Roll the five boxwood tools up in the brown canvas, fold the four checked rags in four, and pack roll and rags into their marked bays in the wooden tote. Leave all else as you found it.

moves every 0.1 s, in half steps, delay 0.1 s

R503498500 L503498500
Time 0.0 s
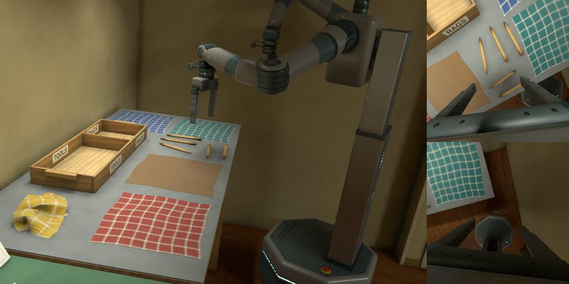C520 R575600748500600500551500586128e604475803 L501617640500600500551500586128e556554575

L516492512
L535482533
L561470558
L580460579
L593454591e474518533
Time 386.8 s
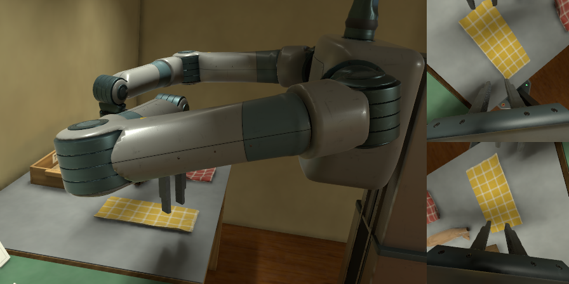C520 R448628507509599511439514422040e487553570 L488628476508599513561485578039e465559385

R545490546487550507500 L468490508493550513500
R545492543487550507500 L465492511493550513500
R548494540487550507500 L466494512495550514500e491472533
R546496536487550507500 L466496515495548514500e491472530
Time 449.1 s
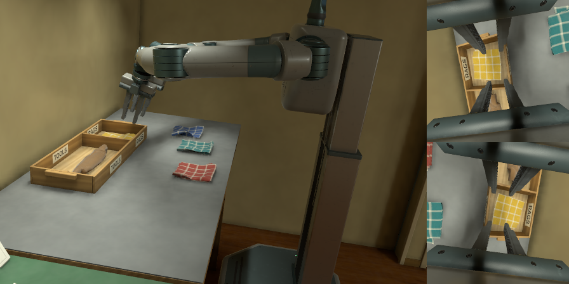C520 R433620649473596491404474514035e503558723 L430621624476596516596526486035e477545535

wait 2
R503500500e500498494 L503500500e500502506
Re500494494 Le500498506
Re501488493 Le500492506
Re501484493 Le502488507
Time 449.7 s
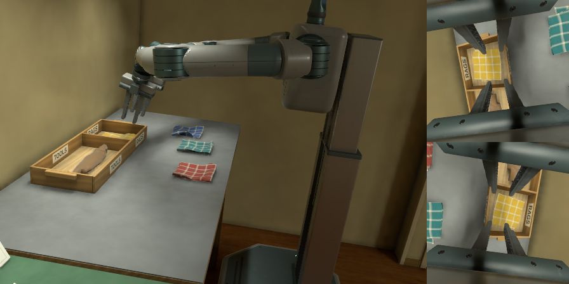C520 R433621649473596491404474514035e503558723 L430620624476596516596526486035e477545535

Re503482491 Le502484507
Re504480490 Le502482510
Re504478490 Le502480510
Re504476490 Le503480511
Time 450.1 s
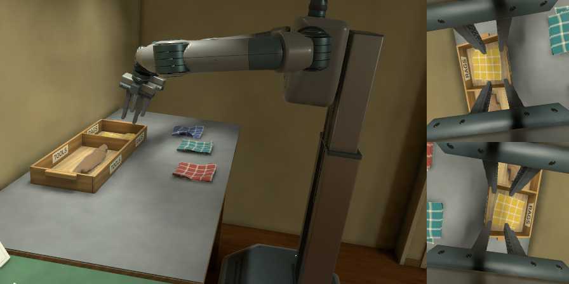C520 R433621649473596491404474514035e503555722 L430620624476596516596526486035e477542535

Re505476489 Le503480511
Re505474489 Le503478511
Re504474487 Le503478511
Re504476487 Le503480511
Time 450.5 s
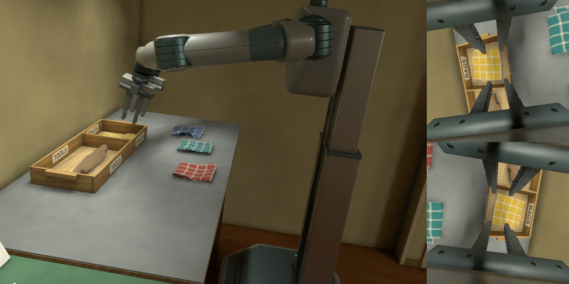C520 R433621649473596492404474514035e504551721 L430621624476596516596526486035e478538536

Re503480489 Le503484511
R503496500e503484489 Le503488508
Re501490490 L501496499
hold
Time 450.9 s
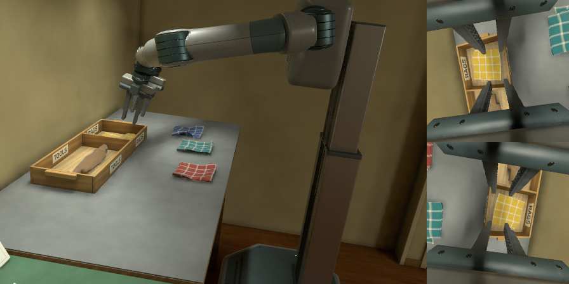C520 R433621649473596492404474514035e505547720 L430621624476596516596526486035e478535537

hold
hold
hold
R525498485 L526498484500498497500
R552498466500500497504 L553500465500498497503
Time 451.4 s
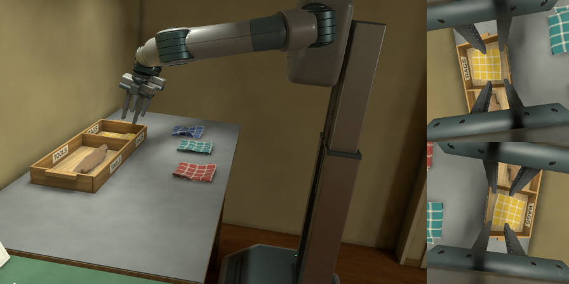C520 R433621649473596491404474514035e506547720 L430621624476596516596526486035e479534538

R581502444500498494500 L582502443500498494500
R600502430498498493500 L601502428500500494500
R611504424500498492500 L611502418500500492503e527496410
R617504421500500492504 L615504416498500490505
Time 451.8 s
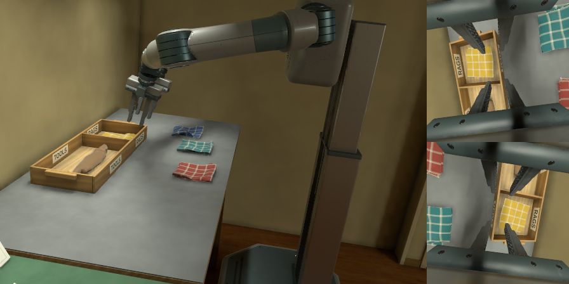C520 R442621643475596491404476513039e506548719 L439621618478596516596524487038e481535529

R617504421500500492500 L617504418498500490500
R617506421500500492500e493522461 L620506418498500490500
R618508422498500490500 L620508418498500490500
R620510423498500490503 L621510419498500490503
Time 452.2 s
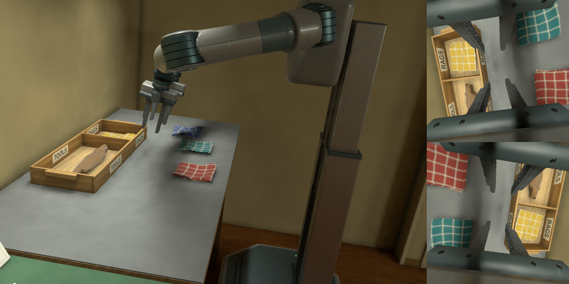C520 R459622630479597491403480513043e506552715 L456622605482597515597520487043e486534515

R621512422 L621514419
R620514423498500493500 L621516422498500493500
R621520425 L621518425498500493500
R621522428 L621522425e555510428
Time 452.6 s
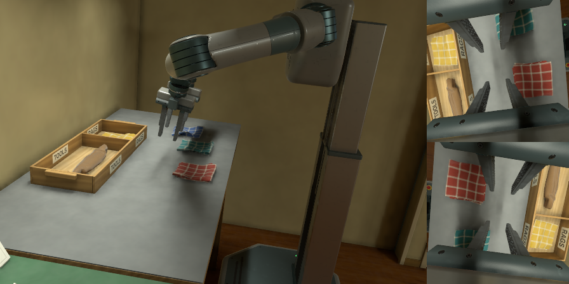C520 R477624618483598490402484514046e505557708 L473624593485598515598516487046e494536502

R621524428498498496500 L623524426500500494500
R621524428498498496503 L623526426498500496503
R621526428500500494500 L623526429500500494500
R620526429500500494503 L620526429
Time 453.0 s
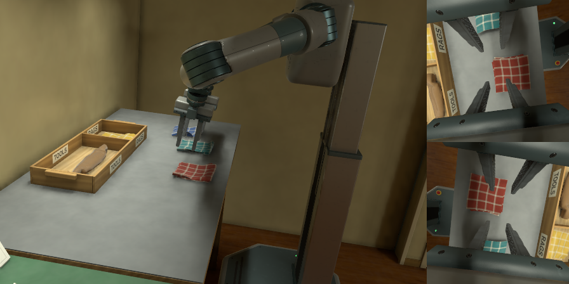C520 R495628607485598490402486513047e507565699 L491628581488598514598514487049e503538490

R613524434 L612522435498500496500
R596520442498500496500e515536435 L598520444498500496500
R570512461 L570512461
R539506479
